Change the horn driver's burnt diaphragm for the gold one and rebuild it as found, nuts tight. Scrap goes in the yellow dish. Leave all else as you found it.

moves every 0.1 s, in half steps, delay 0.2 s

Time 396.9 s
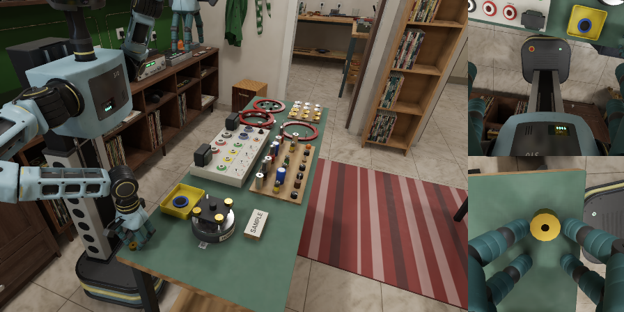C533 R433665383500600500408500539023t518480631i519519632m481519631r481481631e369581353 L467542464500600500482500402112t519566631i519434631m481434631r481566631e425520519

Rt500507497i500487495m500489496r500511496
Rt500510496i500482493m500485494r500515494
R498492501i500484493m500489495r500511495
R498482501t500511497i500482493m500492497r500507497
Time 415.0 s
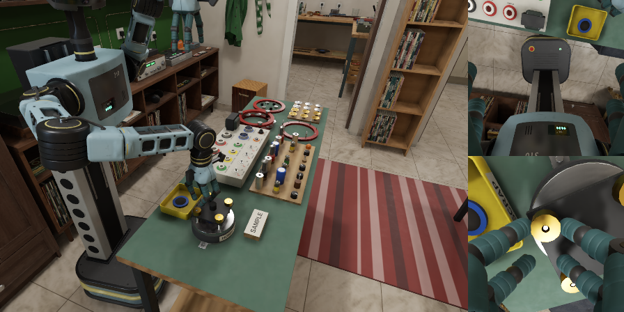C533 R480643408500600500575500434020t519482631i519518631m481514630r481486630e416573369 L467542464500600500482500402112t519566631i519434631m481434631r481566631e425520519

Rt499520490i500467481m500481488r500519488
R496496506500526500500t499518492i500470484m500484491r500516491
R491496512500574500500t500517492i500471484m500485491r500515491
R488496519500620500500i500472485m500486492r500514492
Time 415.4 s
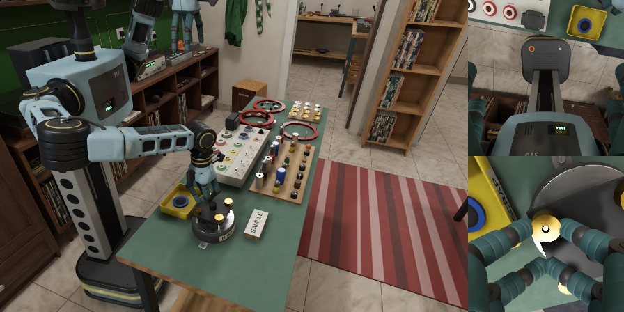C533 R480644408500600500576500435017t519483630i519516630m481505626r481495626e416573369 L467542464500600500482500402112t519566631i519434631m481434631r481566631e425520519

R487496524499646498500t500517493
R492496526499654498500e510492509
R499498528499656498500e513492512
R503496527500658500500e516490516
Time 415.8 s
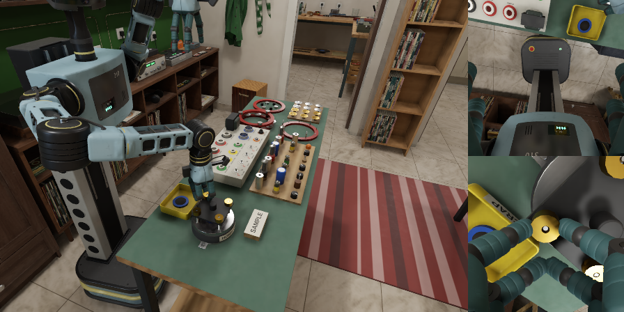C533 R479644410500600500523500403017t518483630i519516630m481505626r481495626e417573369 L467542464500600500482500402112t519566631i519434631m481434631r481566631e425520519

R509496525502658499500e516494516
R514496523502658499500e519496519
R517498519499658498500e517496517
R520496514499658498500e520496521
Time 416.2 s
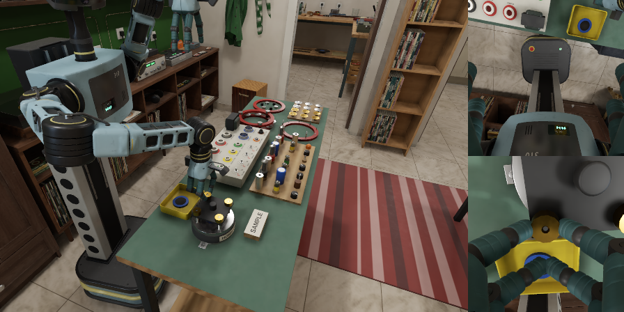C533 R480644414500600500439500421017t518483630i519516630m481505626r481495626e419571371 L467542464500600500482500402112t519566631i519434631m481434631r481566631e425520519

R522496509500658500500t501516493i500473486m500487493r500513493e520496521
R525496504500658500500e517496519
R523498498500656500500e514496516
R523498492499656498500
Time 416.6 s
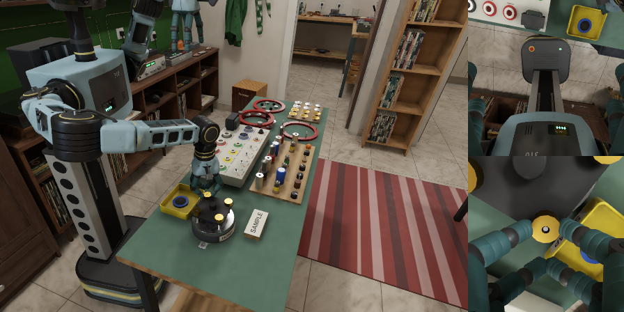C533 R483644416500600500400500498017t518483630i519517630m481505626r481495626e422571374 L467542464500600500482500402112t519566631i519434631m481434631r481566631e425520519

R519496487499656498500
R515496482499658498500t500508497i500486494m500493496r500507496
R510496480500658500500t499500500i500501500m500500499r500500499
R505498485498604501500t500498500i500502500m500502500r500498500
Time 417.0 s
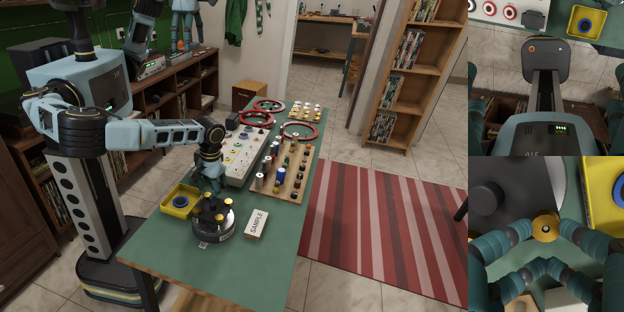C533 R487644415500600501435500576017t519483630i519517630m481505626r481494626e423570376 L467542464500600500482500402112t519566631i519434631m481434631r481566631e425520519

R498498501498510501500t500496500i500504500m500504500r500496500
R493498515498420501500e504500505
R486498522500366500500t500498500e503500503
R485498522500348500500m500508503r500492503
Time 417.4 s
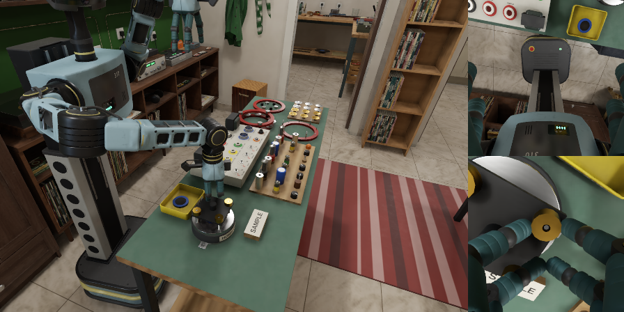C533 R488643413500600500476500597024t519480630i519520631m481508626r481491626e423570376 L467542464500600500482500402112t519566631i519434631m481434631r481566631e425520519

R479500518500344500500t500499501i500501500m500510504r500490504
R475500513500342500500i500501500m500510504r500490504
R473500507500342500500t500499501m500507502r500493502
R473498503500342500500m500505501r500495501
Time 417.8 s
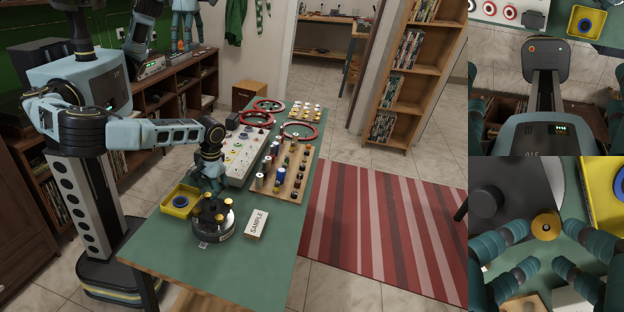C533 R485643416500600500412500547028t519478630i519522631m481516629r481484629e423571375 L467542464500600500482500402112t519566631i519434631m481434631r481566631e425520519

R473498497500344500500t500499500m500503501e486502486
R476498493500344500500e484500484
R478498486500342500500i500501500e484500484
R483498483500342500500m500501500
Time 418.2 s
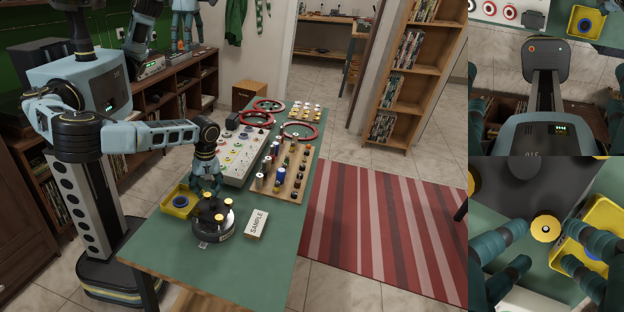C533 R481644416500600500408500461029t519477631i519522631m481522631r481478631e420571372 L467542464500600500482500402112t519566631i519434631m481434631r481566631e425520519

R486498479498342501500
R492498477498344501500
R496498478500344500500
R503500478500342500500t500505500i500496500m500495500r500504500e494506494
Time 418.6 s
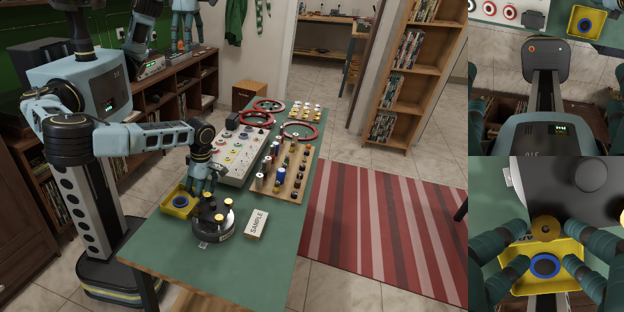C533 R479643413500600500472500404030t519477631i519523631m481523631r481478631e417572369 L467542464500600500482500402112t519566631i519434631m481434631r481566631e425520519

R508500480500342500500e497504497
R509498484500368500500t500505500i500496500m500495500e503498503
R506498492500416500500t500502500i500496500m500495500r500504500e500502500
Rt500499500i500496500
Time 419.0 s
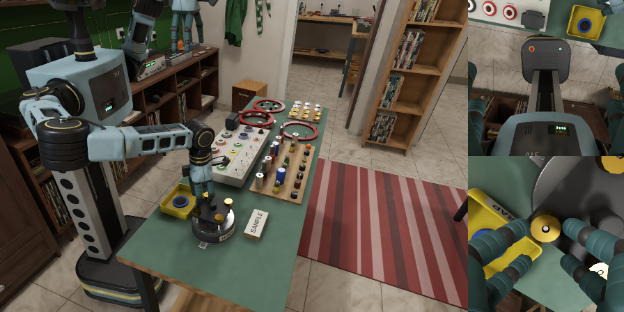C533 R479644409500600500557500418024t519481631i519520631m481519631r481480631e416573369 L467542464500600500482500402112t519566631i519434631m481434631r481566631e425520519

R500498500t500506498i500492498m500492497r500507498
Rt500517493i500476489m500477489r500523490
Rt500526487i500464478m500466478r500534479
R497498503500508500500t500522489i500468481m500476485r500524485
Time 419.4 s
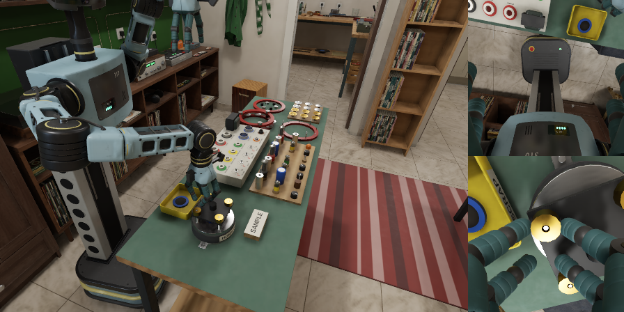C533 R480644408500600500576501435020t519482631i519518631m481513630r481486630e416573368 L467542464500600500482500402112t519566631i519434631m481434631r481566631e425520519

R493498509500550500500t500521491i500470484m500482490r500518490
R488496515499598498500t500519492i500472486m500485491r500516491
R488496521499636498500t500518493i500474487m500486492r500514492
R492496526500652500500t500517493i500475488m500487493r500513493e510492509
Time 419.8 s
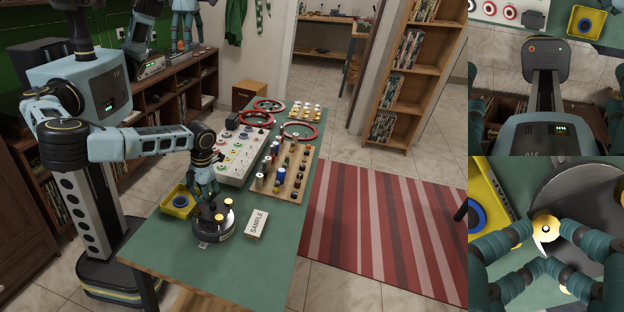C533 R480644408499600500567501426017t519484630i519517630m481505626r481494627e416573368 L467542464500600500482500402112t519566631i519434631m481434631r481566631e425520519

R497498527500656500500t500516494i500476489m500488494r500512494e513490512
R501498527500658500500i500477489m500489494r500511494e516490516
R507498525500658500500t500515495i500478491m500490495r500511495e516494516
R512498523500658500500r500510495e519496519
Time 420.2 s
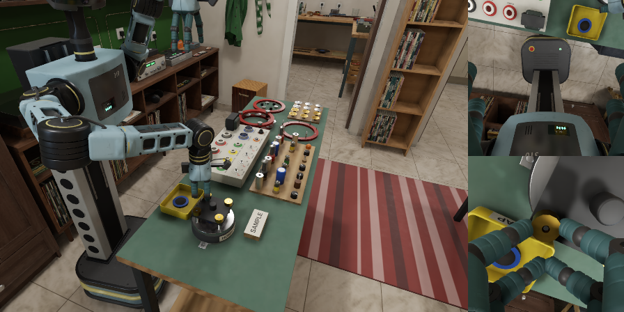C533 R479644412500600500490500401017t518483630i519517630m481505627r481494627e418572370 L467542464500600500482500402112t519566631i519434631m481434631r481566631e425520519

R515498520500658500500t500514495i500479491m500491496r500509496e519498519
R520498516499658498500t500513495i500480491m500492496r500508496e520496521
R521498512499656498500t500511496i500482493m500494497r500506497e520496521
R523498505499656498500t500510497i500484494m500495498r500505498e517498517
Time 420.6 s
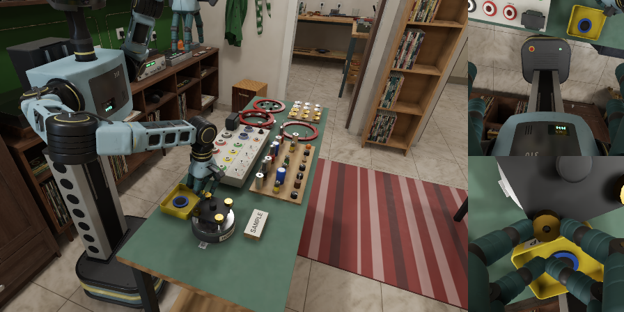C533 R481644415499600500416500445018t518484630i519518631m481505627r481494627e421571373 L467542464500600500482500402112t519566631i519434631m481434631r481566631e425520519

R523498500500656500500t500509497m500496498r500504498e514496516
R521498495500658500500i500485495m500497499r500503499
R519498489500658500500t500509497i500486495m500498499r500502499
R516498486499658498500t500506498i500490496m500499499r500502499
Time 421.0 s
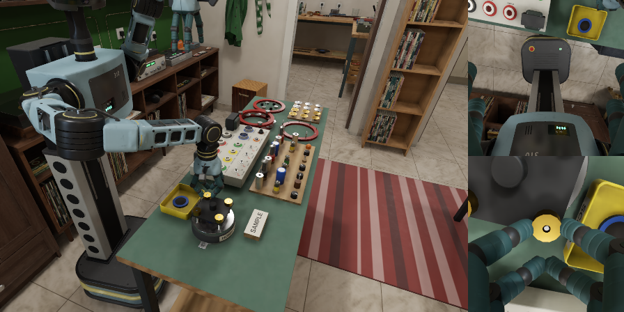C533 R485644416500600500405500530018t518484631i519518631m481505627r481493627e423570375 L467542464500600500482500402112t519566631i519434631m481434631r481566631e425520519

R512498481499658498500t500502500i500496499m500499500r500501500
R506498481499642498500t500499500i500501500m500501500r500499500
R502498493500560500500t500497500i500503500m500503500r500497500
R496498508500462500500t500495500i500505500m500505500r500495500e504498505
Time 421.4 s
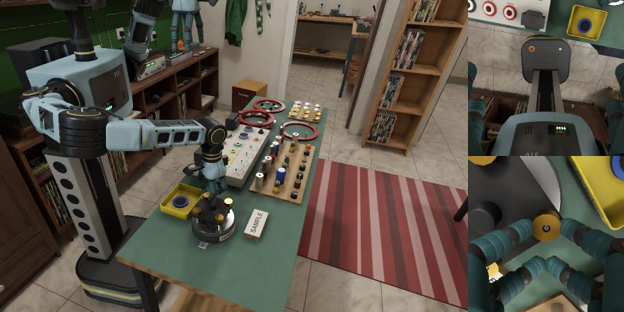C533 R488644413500600500464500593020t518483631i519519631m481506627r481492628e423570375 L467542464500600500482500402112t519566631i519434631m481434631r481566631e425520519

R490500520500386500500t500494500i500506500m500511502r500490502
R485498522500354500500t500497500i500503500m500512503r500489503
R480500522498346501500i500500499m500510503r500491503
R478498516498344501500i500499500m500507502r500494502
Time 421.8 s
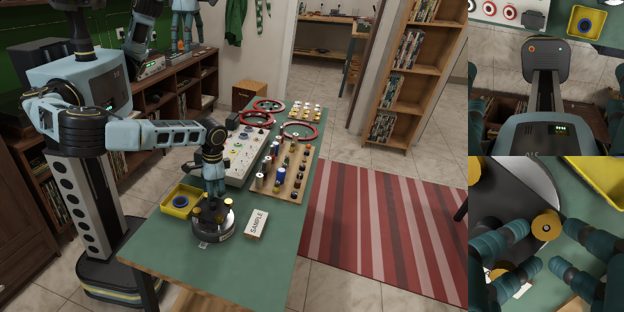C533 R487644414500600500449500586031t518477631i519524631m481513628r481486629e423570376 L467542464500600500482500402112t519566631i519434631m481434631r481566631e425520518

R474498511500342500500
R474498505500342500500r500498500e486502486
R472500499500342500500m500502500e486500486
R475498494500342500500r500499500
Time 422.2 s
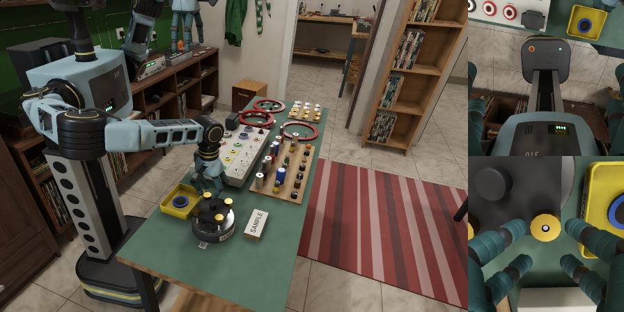C533 R484644416500600500401500516031t518477631i519523631m481522631r481478631e422571374 L467542464500600500482500402112t519566631i519434631m481434631r481566631e425520518

R477498489500342500500
R480498486500344500500
R485498482500344500500
R488498479498344501500e487504488
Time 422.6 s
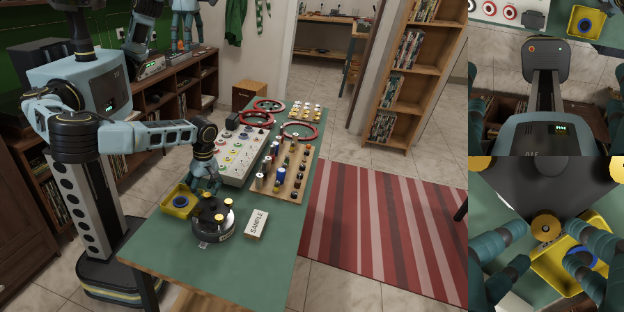C533 R480644415500600500426500433031t518477631i519523631m481523631r481478631e419572371 L467542464500600500482500402112t519566631i519434631m481434631r481566631e425520518

R494500477498342501500e490504491
R500500477498342501500t500505500i500495500m500496500r500505500e494504494
R505500479500342500500e497504497
R510498481500350500500t500505500i500495500m500496500r500505500
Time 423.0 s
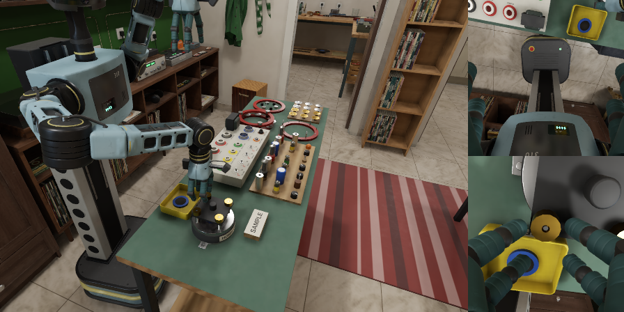C533 R479644411500600500505500400030t518477631i519523631m481523631r481478631e417573369 L467542464500600500482500402112t519566631i519434631m481434631r481566631e425520519

R508498487500392500500t500504500i500495500m500496500r500504500
R504498494500440500500t500501500i500499500m500499500r500501500
Rt500510496i500485494m500486495r500514494
Rt500519491i500472486m500474488r500526487
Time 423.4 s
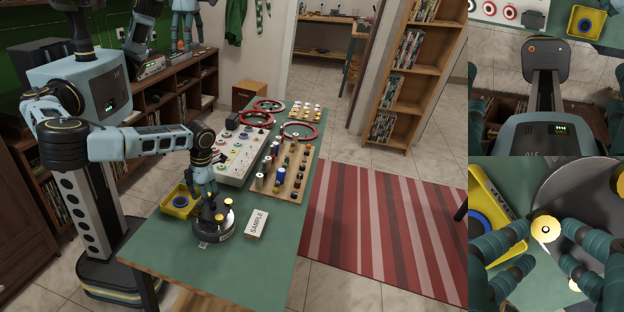C533 R480644408500600500573500431022t518481632i519519632m481518631r481483631e416573368 L467542464500600500482500402112t519566631i519434631m481434631r481566631e425520518

Rt500521490i500469483m500473486r500527485
Rt500520491i500471485m500483491r500517491
R495496504500526500500t500517493i500474488m500488494r500512494
R491496510500574500500t500514495i500478491m500492496r500508496
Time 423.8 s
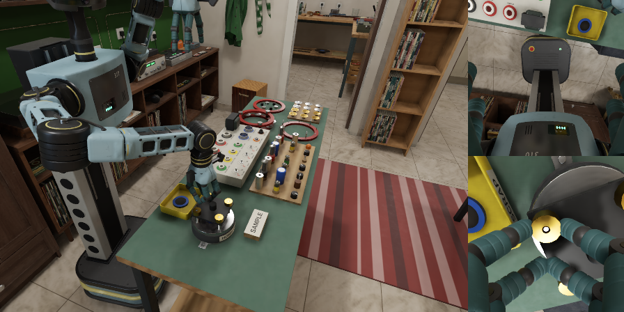C533 R480644408500600500576500435018t518484630i519517631m481506627r481496626e416573369 L467542464500600500482500402112t519566631i519434631m481434631r481566631e425520518

R487496517500618500500t500508498i500487496m500500501r500500501
R489496523499646498500t500507498i500489496m500501501r500499501e506492506
R492496526500654500500t500509498i500487496m500499500r500501500e510490509
R497498527500658500500t501509497i500486495m500498499r500502499
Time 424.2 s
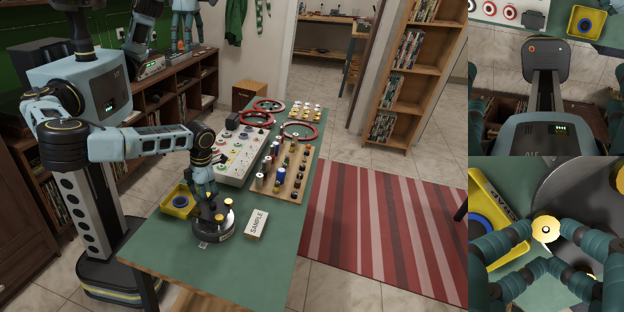C533 R479644410500600500543500410019t518483631i519518631m481508628r481494627e416573369 L467542464500600500482500402112t519566631i519434631m481434631r481566631e425520518

R503498527500658500500t501510497
R509498525500658500500t500509497
R514498523500658500500
R517498519500658500500t500508498i500488496m500500499r500500499e520494521
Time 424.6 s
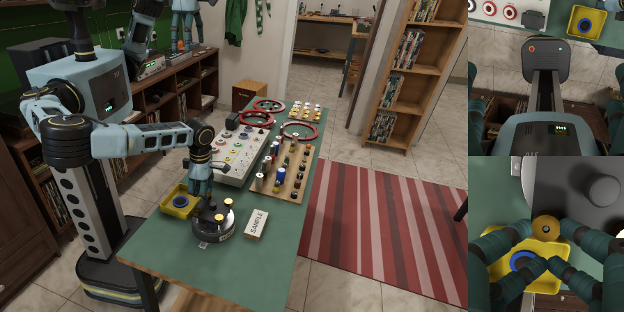C533 R479644413500600500458500409019t519483631i519518631m481508628r481494628e418572370 L467542464500600500482500402112t519566631i519434631m481434631r481566631e425520519

R520498514499658498500t501507497i500489496m500501500r500499500e520494521
R522498509499658498500t501506498i500490497m500502501r500498501e517490519
R522498503499658498500r500499501
R522498496500658500500t500508497i500487495m500498499r500502499
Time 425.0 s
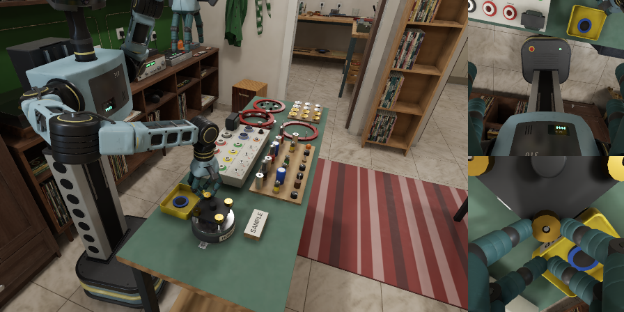C533 R482644416500600500403500476019t518483631i519518631m481509628r481493627e421571373 L467542464500600500482500402112t519566631i519434631m481434631r481566631e425520519

R521498493500658500500t500509497i500486495r500503499
R519498487500656500500
R516496484500656500500t500504499i500493498m500499500r500501500
R510496480499656498500t500499500i500501500m500501500r500499500e501488504
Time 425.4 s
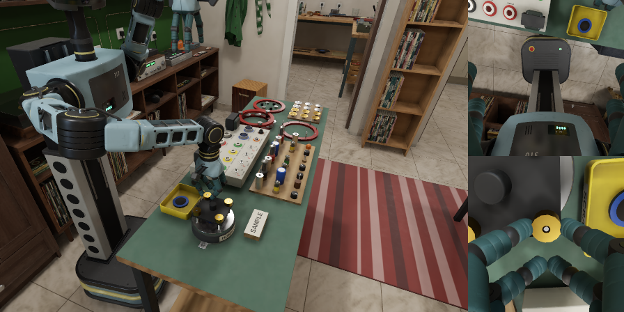C533 R486644415500600500420500560019t519483631i519518631m481508628r481494627e423571375 L467542464500600500482500402112t519566631i519434631m481434631r481566631e425520519

Rt500498500i500502500m500503501r500497501e501492502
R498498501500510500500t500496500i500504500m500505501r500495501
R493498515500420500500t500494500i500505500m500509502r500489502
R488498521500366500500t500496500i500503500m500510502r500488502
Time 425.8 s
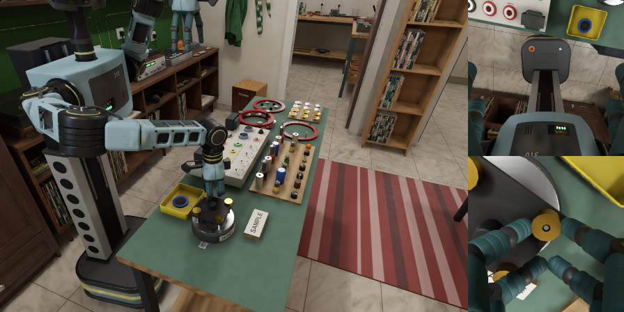C533 R488644412500600500484500599023t518481631i519520631m481510628r481493628e423570375 L467542464500600500482500402112t519566631i519434631m481434631r481566631e425520519

R484500520498348501500m500509502r500490502
R479500518498344501500r500493501e497502497
R476498515500342500500m500504501e494498494
R474498509500342500500r500497501
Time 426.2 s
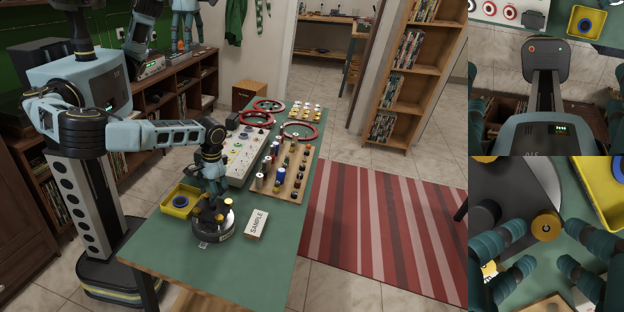C533 R486644415500600500424500565031t518477631i519523632m481520630r481481630e423571375 L467542464500600500482500402112t519566631i519434631m481434631r481566631e425520519

R473498503500342500500
R473498497500344500500
R476500492500344500500
R478498486500344500500
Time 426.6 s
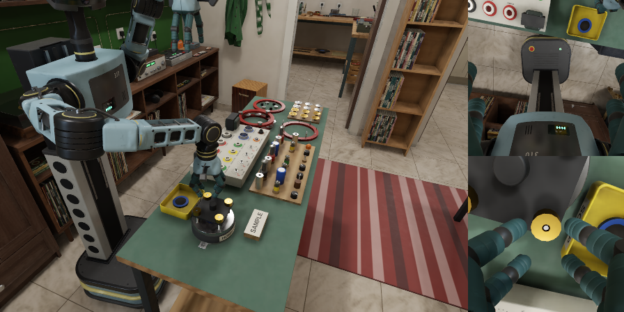C533 R482644416500600500402500482031t518477631i519523632m481522631r481477631e421571373 L467542464500600500482500402112t519566631i519434631m481434631r481566631e425520519

R483498483500342500500e484504484
R486498479498342501500e487502488
R490500478498342501500e490502491
R496500478498342501500e488504489
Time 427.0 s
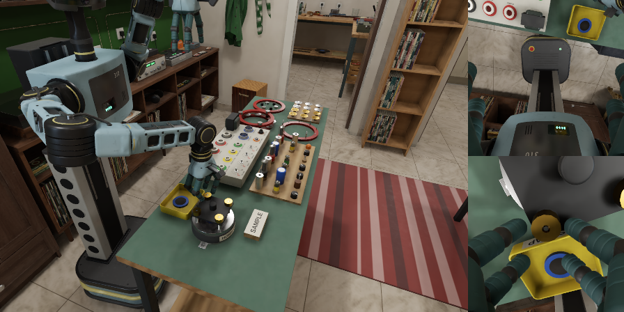C533 R479643414500600500452500413031t518477631i519523632m481523631r481477631e418572370 L467542464500600500482500402112t519566631i519434631m481434631r481566631e425520519

R503500478500342500500t500505500i500494500m500495500r500505500e494506494
R507498478500342500500e497504497
R509498484500370500500t500505500i500494500m500495500r500505500
R506498492500418500500t500501499i500497499m500499499r500502499
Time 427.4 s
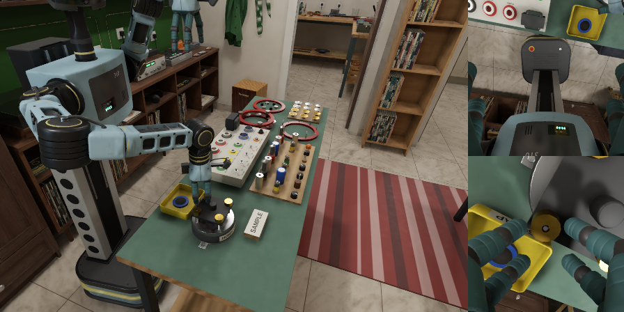C533 R479644410500600500538500407026t518479631i519521632m481521631r481479631e416573368 L467542464500600500482500402112t519566631i519434631m481434631r481566631e425520519

R504498499500462500500t500511496i500483493m500485494r500516494
R501498502t500520491i500470484m500472486r500528485
Rt500524488i500463478m500468481r500533480
Rt500522489i500466480m500479487r500521487
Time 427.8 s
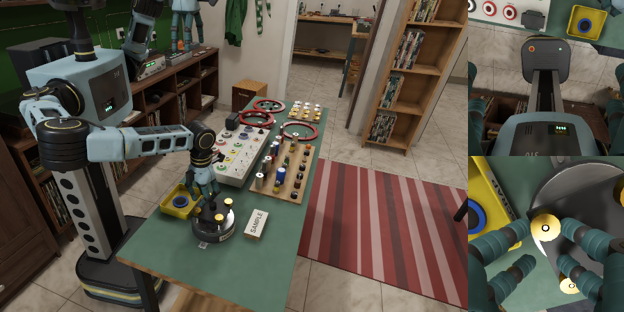C533 R480644408500600500576500435019t519482630i519517631m481511628r481489629e416573369 L467542464500600500482500402112t519566631i519434631m481434631r481566631e425520519

R497496503500508500500t500521491i500467482m500482489r500518489
R493496509500550500500t500520492i500468483m500483490r500517490
R488496515500598500500t500519492i500469484m500483491r500517491
R488496521500636500500i500470484m500484491r500516491
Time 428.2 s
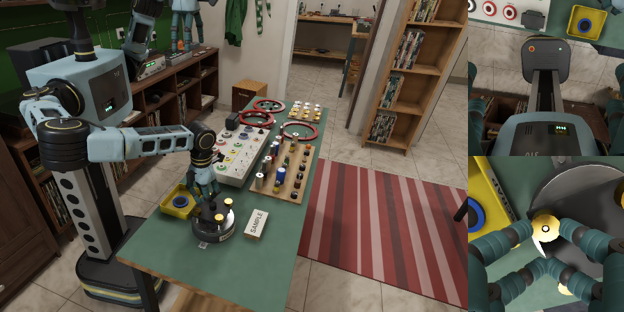C533 R480644408500600500575500433017t518483630i519517631m481505626r481495626e416573369 L467542464500600500482500402112t519566631i519434631m481434631r481566631e425520519

R490496527499652498500t500518493i500471485m500485492r500515492
R497496527499656498500t500517493i500472486m500486492r500514492e510492509
R501496527499656498500i500473487m500487493r500513493e516488516
R507496527500658500500t500516494i500474488m500488494r500512494
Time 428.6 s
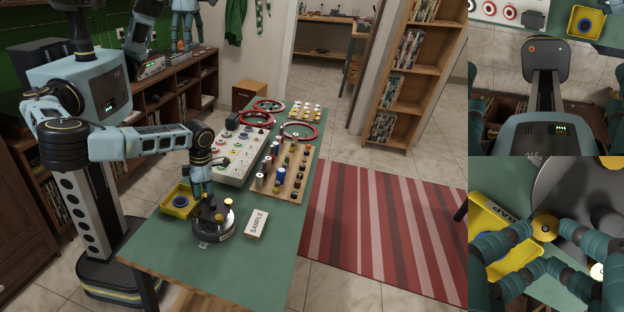C533 R479644411500600500512500401017t518483630i519517631m481506626r481495626e417573369 L467542464500600500482500402112t519566631i519434631m481434631r481566631e425520519

R512496523500658500500t501515494i500475488m500489494r500511494
R516496522500658500500i500475489m500489495r500511495
R520496516499658498500t500514495i500476489m500490495r500510495
R523496511499658498500t500513495
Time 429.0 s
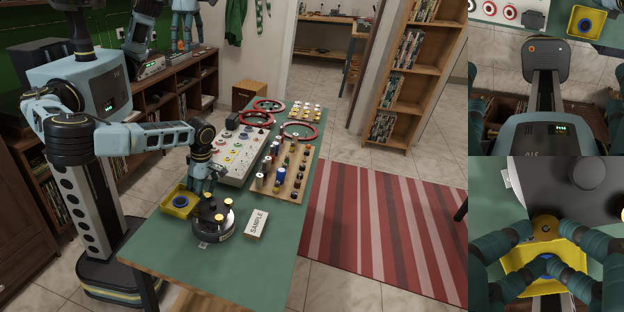C533 R480644415499600500430500428018t518483630i519517631m481506627r481495627e420572372 L467542464500600500482500402112t519566631i519434631m481434631r481566631e425520519

R523496505499658498500i500477490m500491496r500509496e514494516
R523496500499656498500t500512496i500478490m500492496r500508496e514494516
R521496495499656498500i500478491e512488515
R519496489499658498500i500479491m500493496r500507496
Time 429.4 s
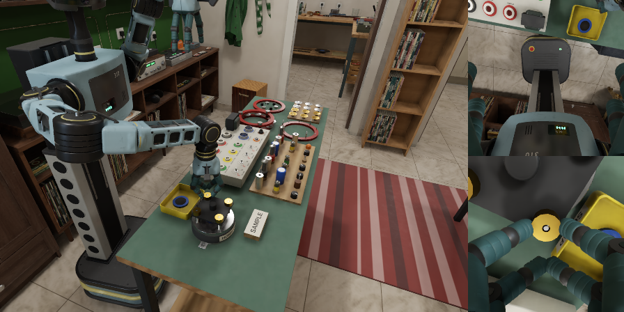C533 R484644416500600500400500509018t518483630i519517631m481506627r481494627e422571374 L467542464500600500482500402112t519566631i519434631m481434631r481566631e425520519

R517496483500658500500t500509497i500484494m500495498r500505498
R512496481500658500500t500503499i500495498m500498499r500502499
R508496480500642500500t500499500i500501500m500501500r500499500
R502496493500566500500t500497500i500503500m500503500r500497500
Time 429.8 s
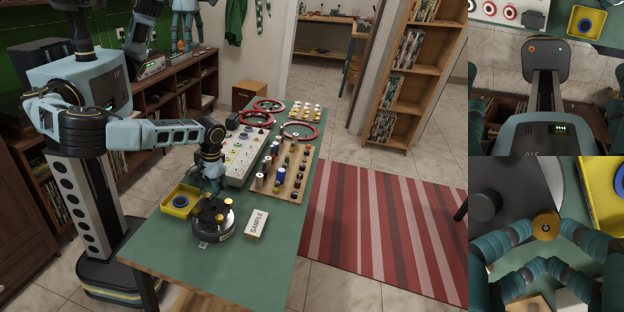C533 R487644414500600500444500583019t518483630i519518631m481506627r481494627e423570376 L467542464500600500482500402112t519566631i519434631m481434631r481566631e425520519

R496498506500478500500t500495500i500504500m500505500r500495500
R493498517498408501500t500494500i500504499m500511502r500489502
R488500519498376501500t500497500m500511503r500488503
R486498520500368500500i500501500m500510503r500490503e500502500
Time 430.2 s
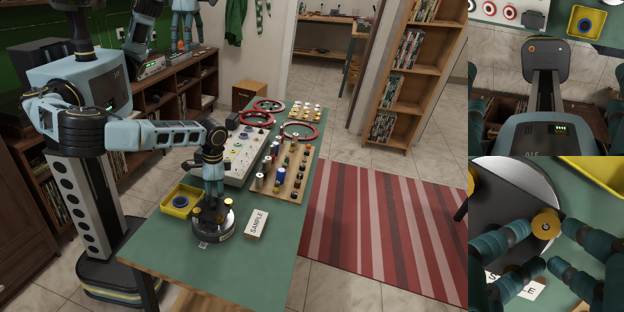C533 R488643413500600501473499596027t518479631i519521631m481510627r481490627e423570376 L467542464500600500482500402112t519566631i519434631m481434631r481566631e425520519

R483498517500366500500t500504500i500496500m500500502r500500502e497500497
R479498514500366500500m500498501r500502501e497496497
R478498510500374500500t500504500i500495500r500503500e493504492
R483498506500408500500t500504500i500495500m500498500r500502500e496502495
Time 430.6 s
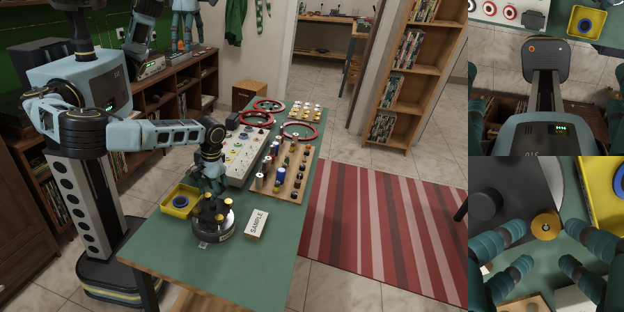C533 R486643415500600500415500553027t518478631i519522631m481519631r481482631e423571375 L467542464500600500482500402112t519566631i519434631m481434631r481566631e425520519

Rt500504500
Rt500505499i500492498m500492498r500508498
Rt500515494i500476489m500477490r500523490
Rt500523488i500464479m500467480r500533480
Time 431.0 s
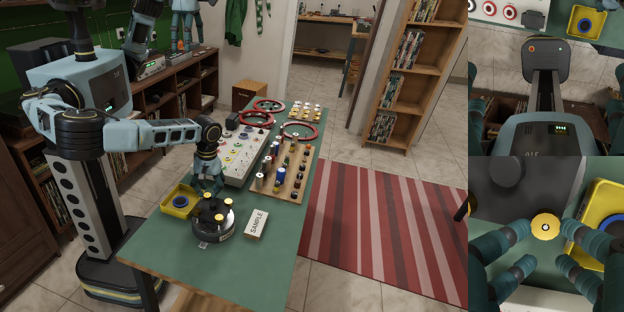C533 R484643416500600500400500506021t518481631i519519631m481516631r481484631e422571374 L467542464500600500482500402112t519566631i519434631m481434631r481566631e425520519

Rt500519491i500469483m500478486r500522486
Rt500515493i500474487m500485491r500514491
Rt500513495i500477489m500488494r500512494
Rt500513495i500478489m500489494r500511494
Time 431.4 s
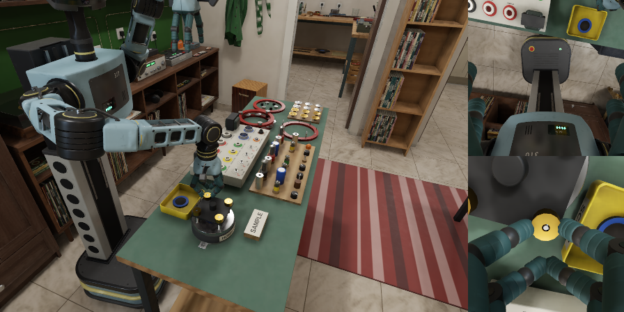C533 R483644416500600500400500506017t518483630i519517631m481505627r481495627e422571374 L467542464500600500482500402112t519566631i519434631m481434631r481566631e425520519

Rt500513495i500478490m500490494r500511494
Rt500512495i500479490r500510494
hold
hold
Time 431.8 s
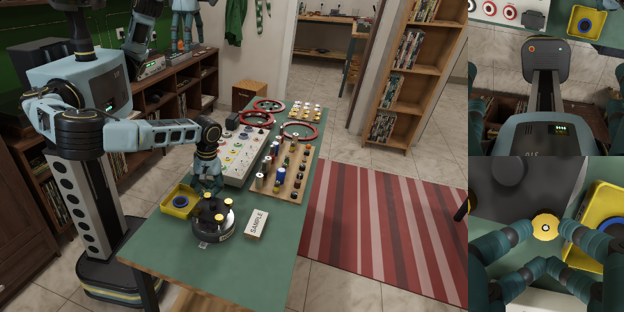C533 R483644416500600500400500506018t518483630i519517631m481506627r481494627e422571374 L467542464500600500482500402112t519566631i519434631m481434631r481566631e425520519

R506498500499542498500
R512498498499584498500t500514495i500478489m500488494r500512494
R518498496500618500500
R518498491500628500500
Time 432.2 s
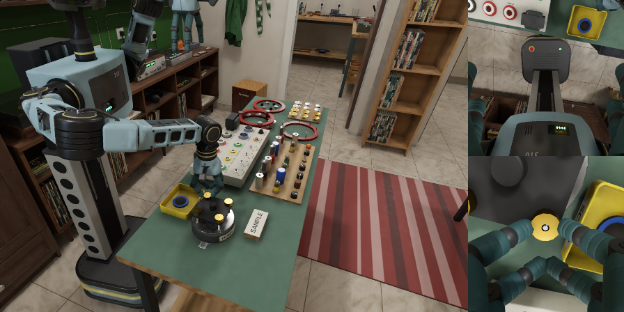C533 R484644416500600500401500516018t518483630i519517631m481506627r481494627e422571374 L467542464500600500482500402112t519566631i519434631m481434631r481566631e425520519

R515498488500632500500
R512498485499634498500
R509498482499634498500e501494502
R505498483500626500500e498490501
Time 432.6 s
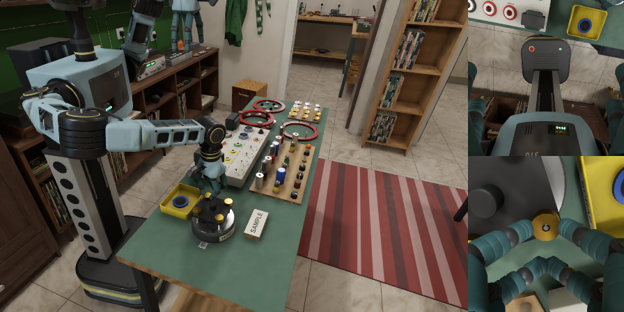C533 R487644415500600500436500577018t518483630i519517630m481506627r481494627e423571375 L467542464500600500482500402112t519566631i519434631m481434631r481566631e425520519

R502498487500592500500
R500498494
hold
hold
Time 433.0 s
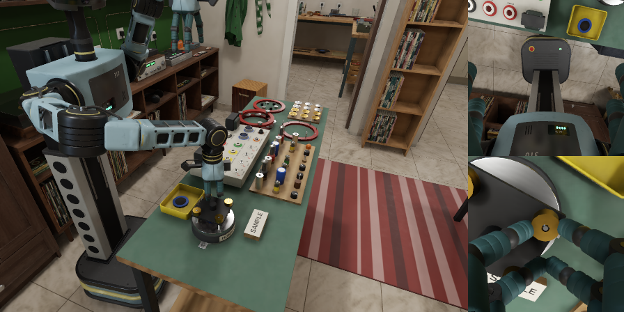C533 R488644412500600500495500600017t517483630i519517630m481506627r481494627e423569375 L467542464500600500482500402112t519566631i519434631m481434631r481566631e425520519

hold
Rt502512495i499478490m500489494r500511494
R499498503500494500500t501506498i500489496m500494497r500506497
R499498504500482500500t499500500i500500499m500499500r500501500
R496498508500458500500t500498500i500502500m500502500r500498500
